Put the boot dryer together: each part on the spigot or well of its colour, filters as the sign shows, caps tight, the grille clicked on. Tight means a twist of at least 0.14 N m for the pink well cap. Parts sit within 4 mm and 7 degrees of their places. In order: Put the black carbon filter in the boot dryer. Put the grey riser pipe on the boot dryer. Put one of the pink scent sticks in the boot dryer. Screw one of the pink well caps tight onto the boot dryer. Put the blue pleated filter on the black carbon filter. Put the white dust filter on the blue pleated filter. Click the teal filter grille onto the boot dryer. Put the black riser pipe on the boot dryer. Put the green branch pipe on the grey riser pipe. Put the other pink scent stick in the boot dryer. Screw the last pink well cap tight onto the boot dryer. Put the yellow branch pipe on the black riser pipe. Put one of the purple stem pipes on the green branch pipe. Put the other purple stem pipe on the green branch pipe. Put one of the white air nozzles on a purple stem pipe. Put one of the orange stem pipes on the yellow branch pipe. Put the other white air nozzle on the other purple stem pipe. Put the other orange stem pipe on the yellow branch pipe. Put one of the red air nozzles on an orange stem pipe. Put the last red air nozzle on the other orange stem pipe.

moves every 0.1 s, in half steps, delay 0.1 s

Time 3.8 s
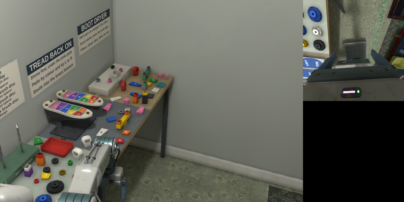C531 R467741477500600500599500486110e459664391

hold
R500498500
R500490500e500490500
R500480500e500478500
R500468500e500466500
R500460500e500460500
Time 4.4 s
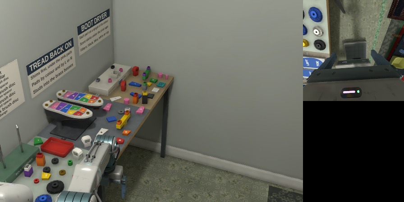C531 R467739477500600500599500486110e459663391

R500452500e500456500
R500444500e500456498
R500448500e500456498
R500454500e500456500
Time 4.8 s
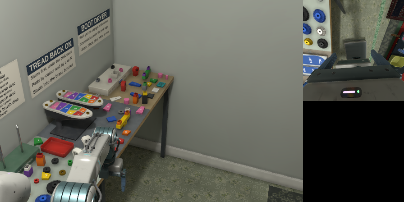C531 R467729477500600500599500486110e459654391

R500458500e500456500
R500456500e500456500
R500454500e500456500
R500456500e500456500
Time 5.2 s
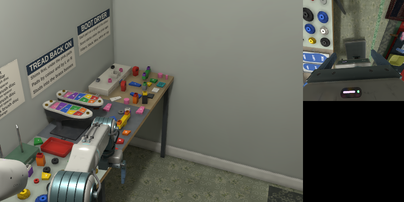C531 R467720477500600500599500486110e459645391

R500456500e500456500
R500458500e500456500
R500456500e500456500
R500458500e500456500
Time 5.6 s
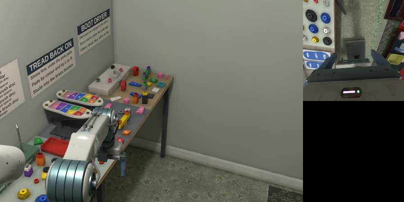C531 R467710477500600500599500486110e459636391

R500456500e500456500
R500456500e500456500
R502456500e500456500
R502458500e500456500
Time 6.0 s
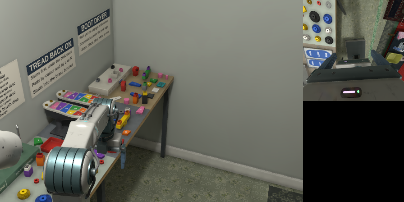C531 R467701477500600500599500486110e459627391

R500458500e500456500
R500456500e500456500
R500456500e500456500
R500456500e500456500
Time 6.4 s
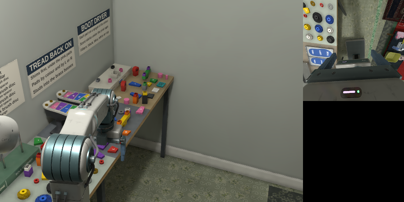C531 R467693477500600500599500486110e459618391

R500458500e500456500
R500464500e500456502
R500474500e500460502
R500486500e500476502
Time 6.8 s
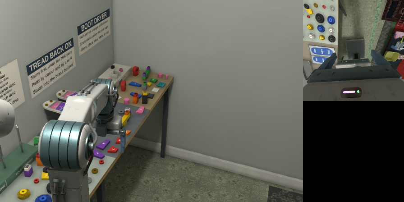C531 R467684477500600500599500486110e459609391

R500494500
hold
hold
hold
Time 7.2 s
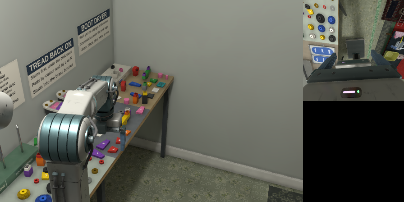C531 R467683477500600500599500486110e459606391

hold
B501500499
B506500496
B513500491
B522500485
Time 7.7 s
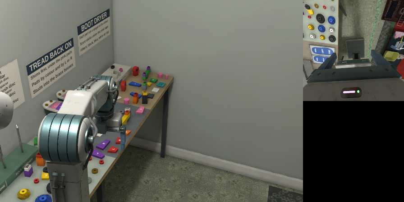C531 R467682477500600500599500486110e459606392

B530499479
B538499474
B546499470
R502500502 B552499468
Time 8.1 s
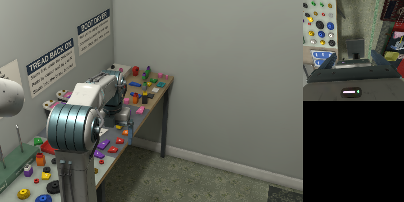C531 R474682488500600500598500480110e462606402

B558498463
B563498459
B567497456
B571497455
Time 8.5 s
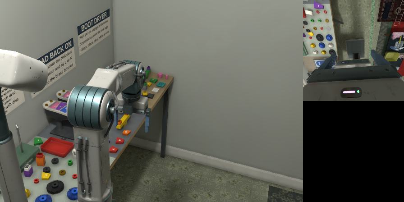C531 R490682508500600500596500471110e469606424

B573497452
R502500500 B575497453
B576496451
B576496450
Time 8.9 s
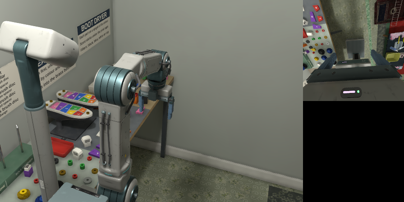C531 R513682531500600500591500458110e481606451

B575496452
B573497455
B570497457
B566497459
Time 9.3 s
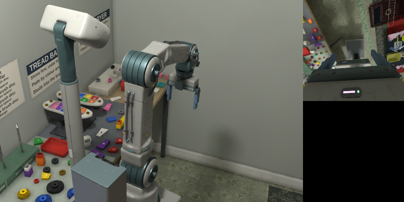C531 R541682552500600500584500446110e498606477

B562497460
B556498465
B550498469
B543498473
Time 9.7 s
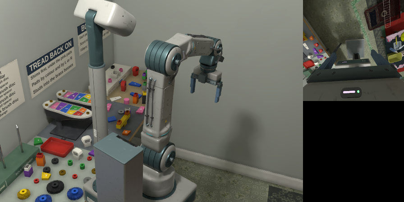C531 R566682566500600500577500437110e514606497

B536499477
B528499484
R496500499 B520499489
B511499493
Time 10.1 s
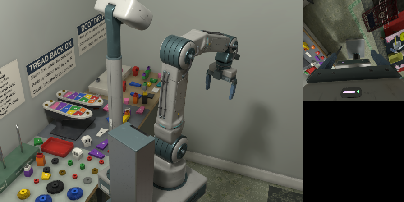C531 R581682574500600500573500432110e525606508

B505499498
B506499502
R500498500 B513499505
B522500510
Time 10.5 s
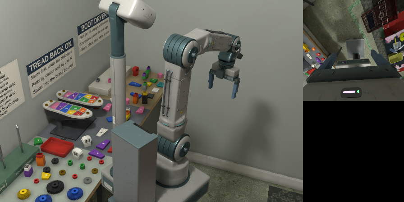C531 R584682575500600500572500431110e527606510

B531500516
B539500523
B546501526
B552501531
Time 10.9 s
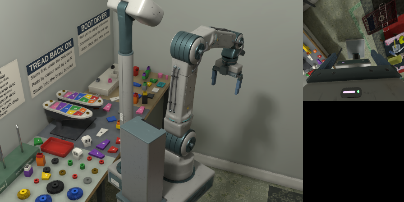C531 R590682586500600500574500433110e535606519

B558502533
B564502535
R500500502 B568503537
B572503538
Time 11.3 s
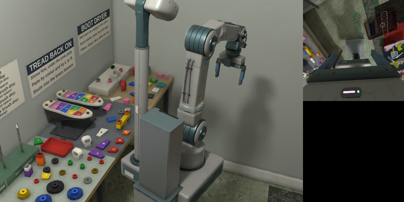C531 R598682608500600500579500439110e549606538

B574504538
B576504538
B576504537
B576504535
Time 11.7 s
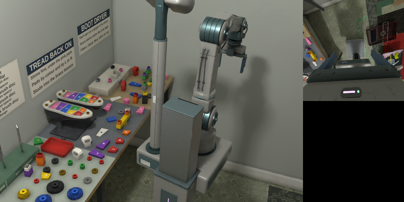C531 R605682639500600500585500448110e564606563

B574503534
B572503532
B569503531
B565503530
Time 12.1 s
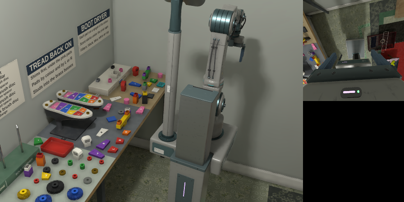C531 R611682670500600500590500456110e577606591

B560503527
B554502523
B548502520
R500500498 B541501516
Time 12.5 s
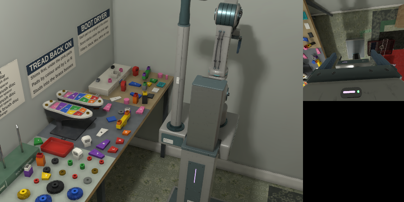C531 R612682697500600500593500465110e585606615

B534501514
B525501510
B517501508
B508501503
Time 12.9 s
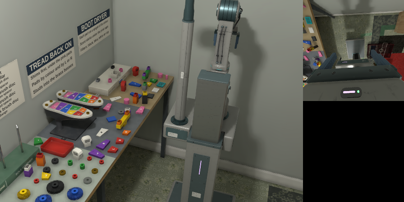C531 R613682712500600500595500469110e589606629

hold
hold
hold
hold
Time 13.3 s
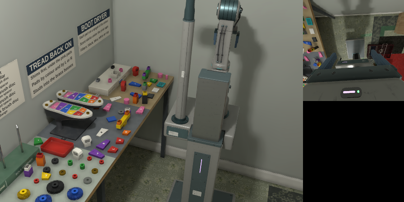C531 R613682713500600500595500469110e590606631

hold
hold
hold
hold
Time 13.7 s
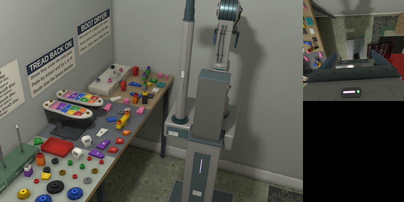C531 R613682714500600500595500469110e590606630

hold
R483516505500500500460 B500500500
R461534511500500500460
R438554519500500500460
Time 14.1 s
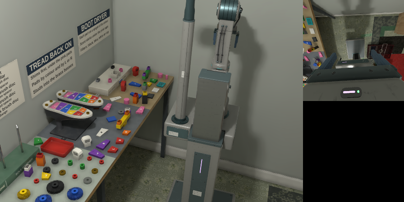C531 R612683714500600500595500469108e590606631

R425566523500500500484
R417572526
R415574525500498500500
R415576525
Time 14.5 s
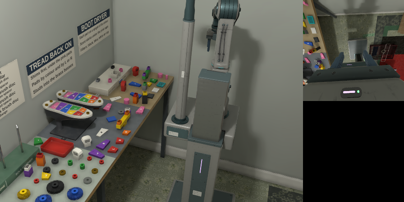C531 R597696718501600500595499469061e590606637

R415576525
R413576527
R413574527
R413574527500498502500
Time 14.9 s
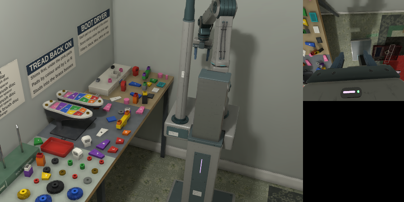C531 R580711724501600500595499470061e589608649

R415574527
R415574527
R413574525
R413574525
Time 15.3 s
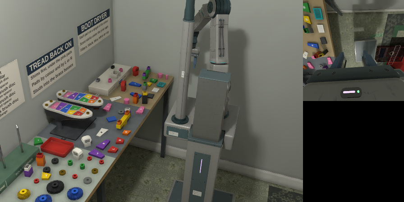C531 R563727729500600500596500471061e585613665

R413574527
R413574527
R413574525500498500500
R413574525
